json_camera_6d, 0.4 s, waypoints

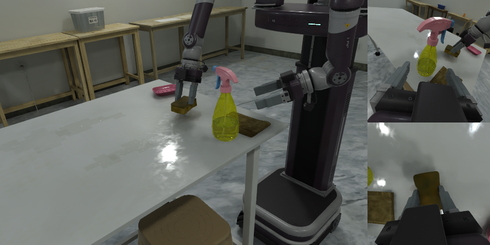R 3 -88 1152, -15 98 17, -83 -21 51, 50. L 234 -79 921, -90 29 33, 17 -46 87, 94. Camera 506, -5 -89 -45
{"right": {"position": [0.003, -0.088, 1.152], "rotation": [-0.532, 0.063, -0.845, -0.834, -0.212, 0.509], "gripper": 0.050}, "left": {"position": [0.234, -0.079, 0.921], "rotation": [-0.404, -0.838, -0.367, 0.171, -0.464, 0.869], "gripper": 0.094}}

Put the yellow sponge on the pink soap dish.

{"right": {"position": [-0.023, -0.136, 1.213], "rotation": [-0.669, 0.022, -0.743, -0.717, -0.279, 0.638], "gripper": 0.049}, "left": {"position": [0.234, -0.079, 0.921], "rotation": [-0.407, -0.836, -0.368, 0.167, -0.464, 0.870], "gripper": 0.094}}
